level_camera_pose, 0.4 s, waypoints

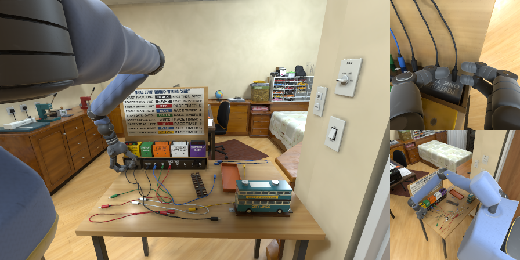R -401 531 923, 28 96 7, -96 28 1, 22, tips 0 -23 159, 15 21 160, -15 21 160. Base. Camera 556, -1 31 95, 100 2 0
R400633481528596507404528501022t500500500i500500500m500500500 B500500500

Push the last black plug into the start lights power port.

R402622474527596506404527506011t500509497i500494498m500496498
